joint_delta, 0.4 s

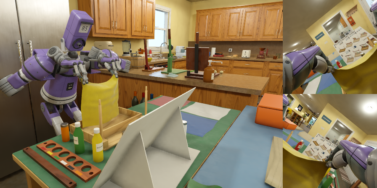R joints 94 59 -35 117 41 -72 43, 616 -266 255, 52 0 -86, 86 0 52, 0, tips 15 40 125, 24 49 125, 7 50 126, -10 43 56. L joints 120 11 -70 102 21 -98 72, 614 -58 255, 52 0 -85, -85 -1 -52, 0, tips 17 -40 126, 20 -51 126, 7 -45 63, -10 -43 55. Torso joints 318. Base. Camera 1345 -767 424, -60 76 -26, 79 62 1

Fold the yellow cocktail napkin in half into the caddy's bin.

R479538519556512490528500t501515495i498493497m499493496r500500500 L499502499551498455518501t500483494i499515494m500500500r500500500 B500500500
